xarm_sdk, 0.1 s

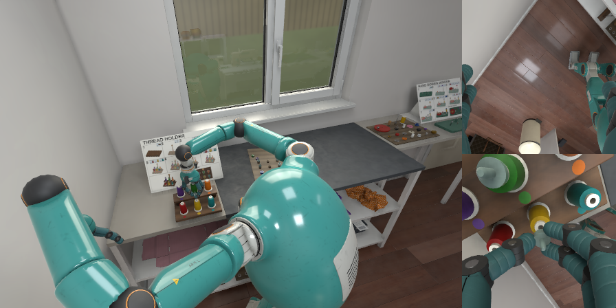R 468 2 123, -5 -2 -100, -89 -45 5, 5, tips 0 -12 145, 12 13 147, -12 9 146. L 316 484 358, 0 0 -100, 0 -100 0, 126, tips 0 75 145, 12 -74 147, -12 -74 147. Base. Camera -195 528 892, 52 -65 -56, -80 -60 -6
right.set_servo_cartesian([468.2, 2.2, 123.5, 176.9, 0.2, -63.3])
right.set_gripper_position(37)
right.move_thumb(0.0, -11.7, 144.6)
right.move_index(11.5, 12.6, 146.6)
right.move_middle(-11.5, 9.0, 146.1)
left.set_servo_cartesian([315.7, 483.9, 357.9, 180.0, 0.0, 0.0])
left.set_gripper_position(850)
left.move_thumb(0.0, 75.1, 145.5)
left.move_index(11.5, -74.1, 146.5)
left.move_middle(-11.5, -74.1, 146.5)
base.move(0.0, 0.0, 0.0)

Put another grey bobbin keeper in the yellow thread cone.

right.set_servo_cartesian([468.2, 1.6, 122.2, 177.3, 0.2, -63.1])
right.set_gripper_position(0)
right.move_thumb(0.0, -0.2, 139.7)
right.move_index(11.5, 1.6, 142.5)
right.move_middle(-11.5, 1.0, 143.0)
left.set_servo_cartesian([315.5, 483.8, 358.2, 179.9, 0.0, 0.0])
base.move(-0.1, -0.1, 0.0)
